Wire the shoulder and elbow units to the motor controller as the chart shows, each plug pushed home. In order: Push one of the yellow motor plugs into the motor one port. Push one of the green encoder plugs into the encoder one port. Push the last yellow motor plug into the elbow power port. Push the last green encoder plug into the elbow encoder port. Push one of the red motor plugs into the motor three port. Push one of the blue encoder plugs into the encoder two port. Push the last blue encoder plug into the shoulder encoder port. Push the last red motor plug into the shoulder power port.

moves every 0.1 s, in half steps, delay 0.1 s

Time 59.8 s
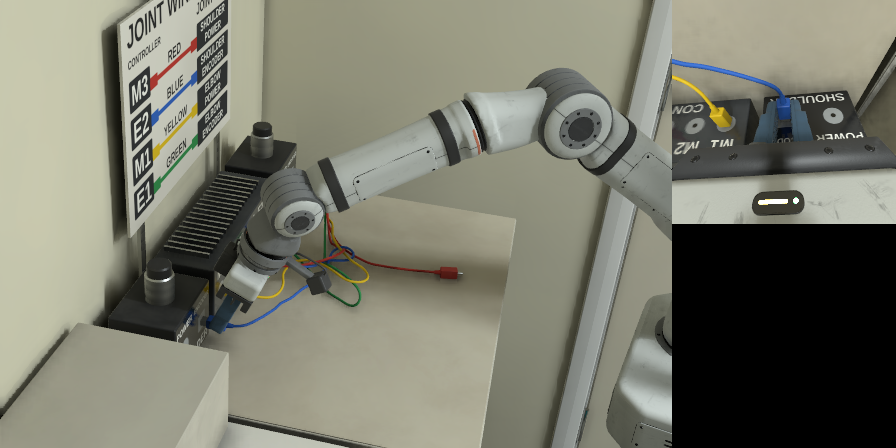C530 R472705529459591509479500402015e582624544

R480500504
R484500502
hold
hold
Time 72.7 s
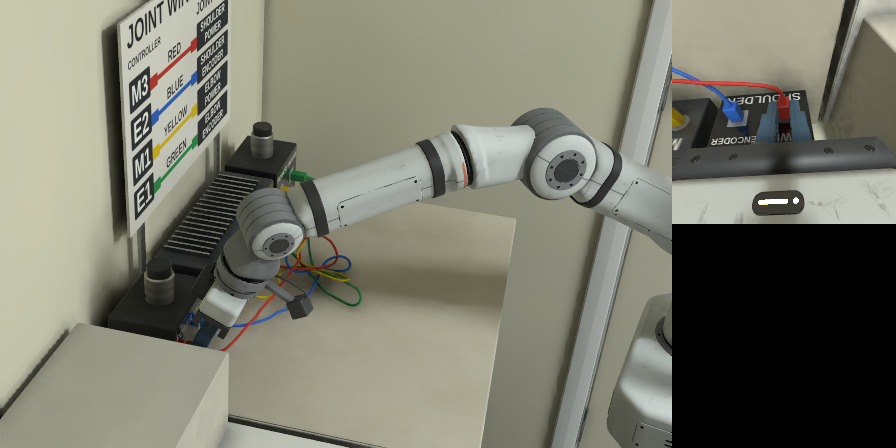C530 R467705513460591509478501402013e577635536

R502500499
R504500498
hold
hold
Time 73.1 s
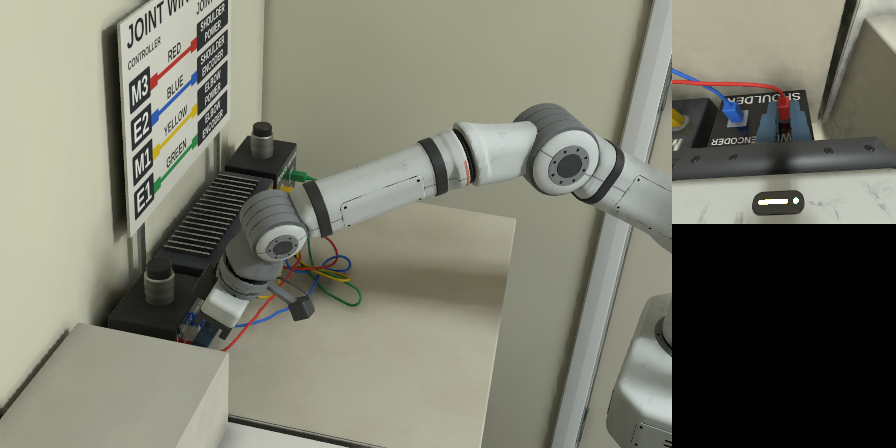C530 R467705513458590509479500402013e578633536

R504498498499500498514
R504498498499500498512
hold
hold
R502496499500500500511
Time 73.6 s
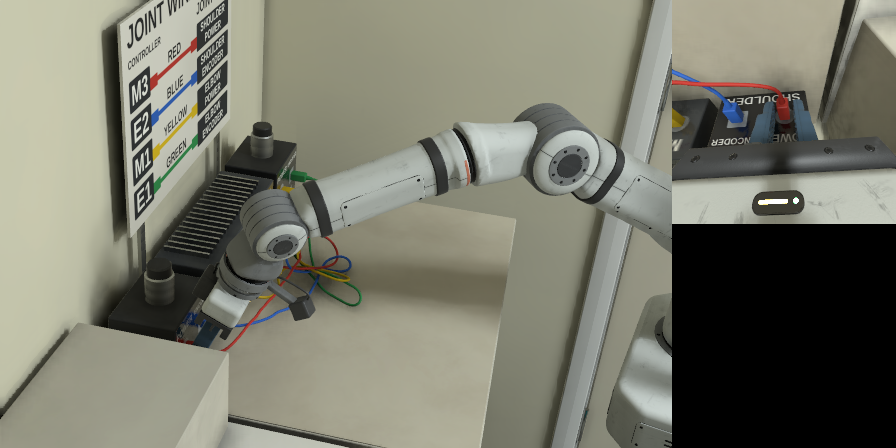C530 R468705513459591509479500402025e578633536

R510478498
R523454497
R540426499
R556410501500500500540
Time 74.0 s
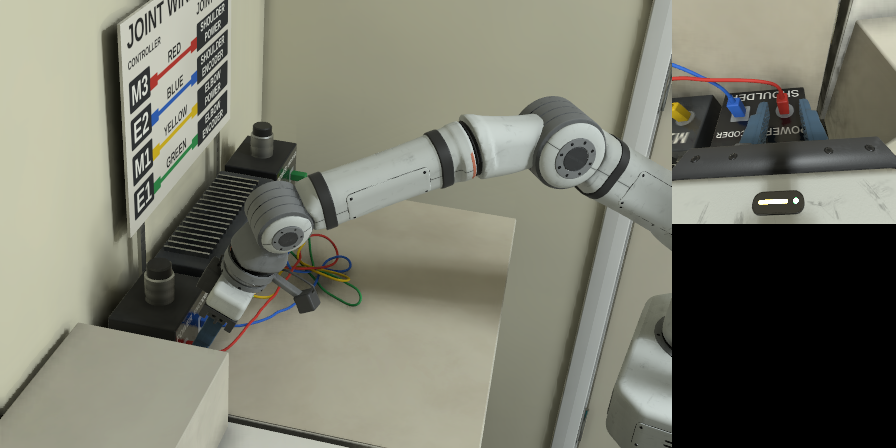C530 R471698513459591509479500402036e583626536

R570404508500500500540
R576410516500500500540
R570420519499500498540
R563432517499500498540
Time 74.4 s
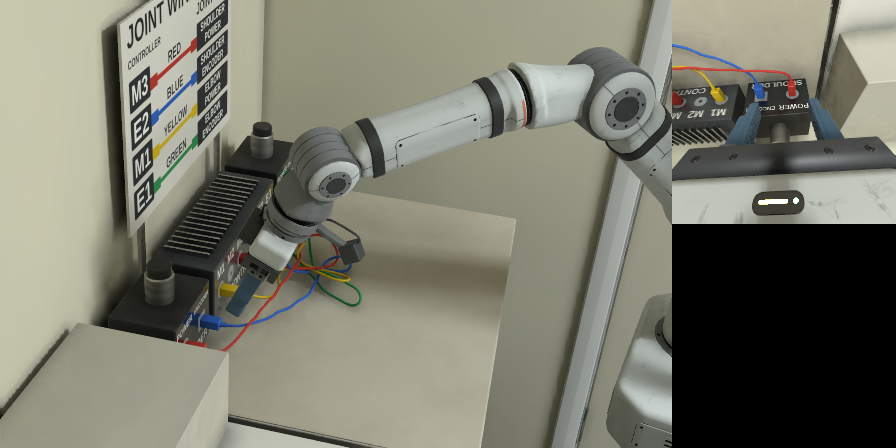C530 R484681515458590509479500402063e595612539

R545454514501500497538
R527472508
R512488502
R504496500500500500500
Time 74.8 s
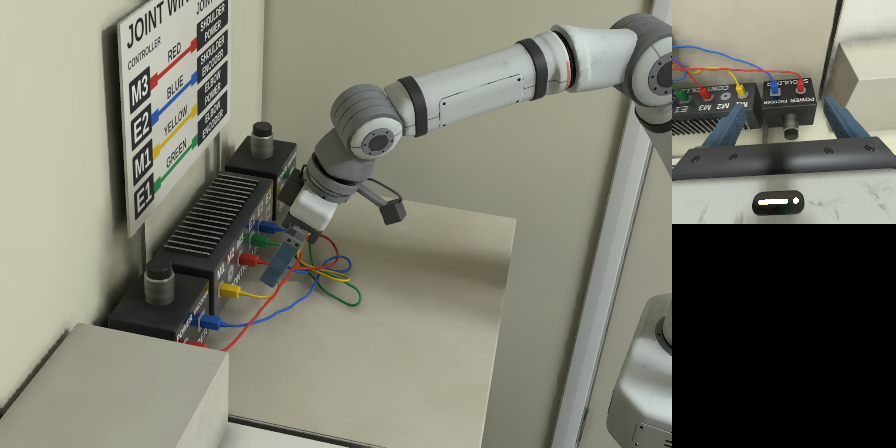C530 R494670518459591509479500402103e605603542

hold
hold
hold
hold
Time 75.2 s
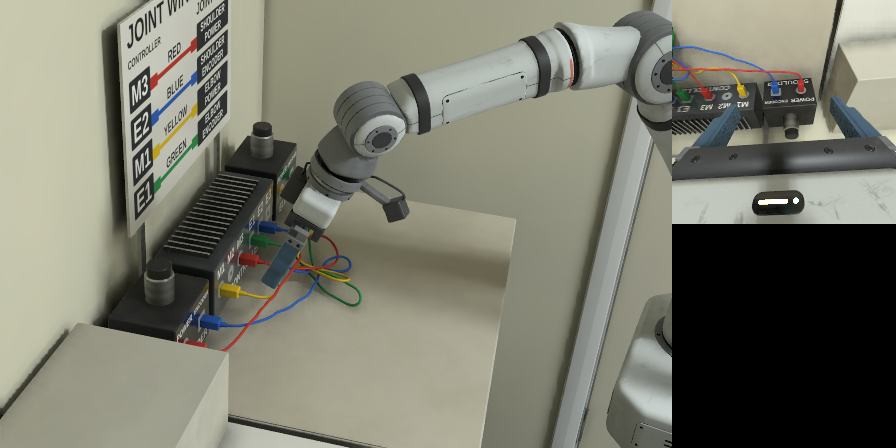C530 R494670518459591509479500402110e605603542

hold
hold
hold
hold
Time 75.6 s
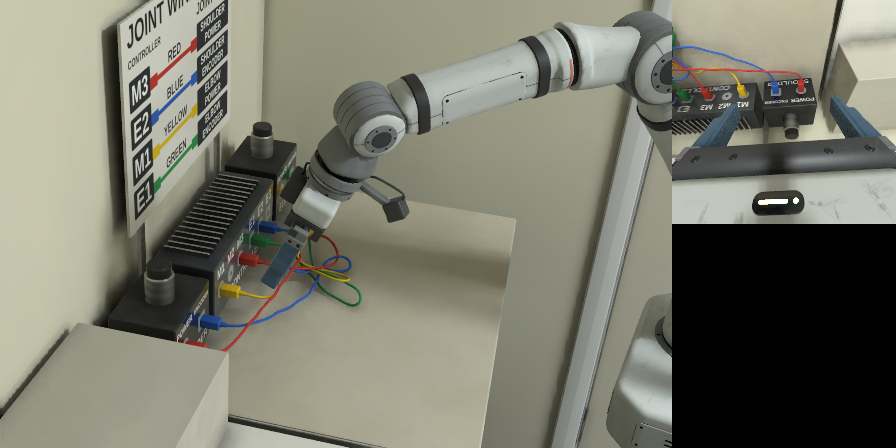C530 R494670518459591509479500402110e605603542

hold
hold
hold
hold
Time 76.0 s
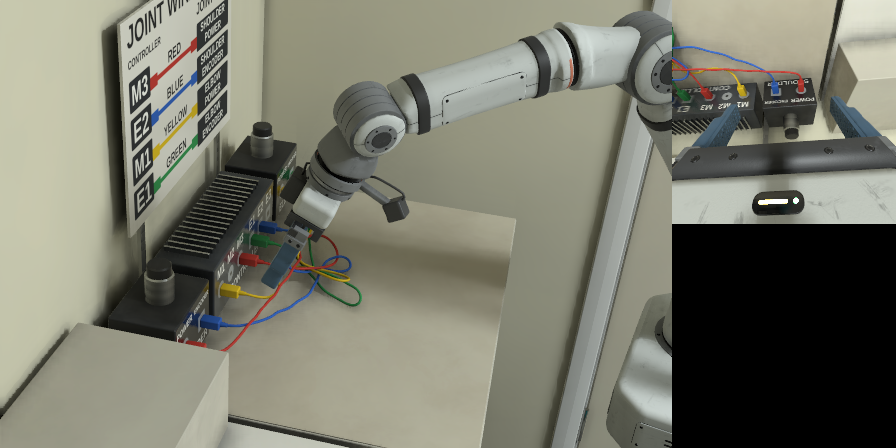C530 R494670518459591509479500402110e605603542

done
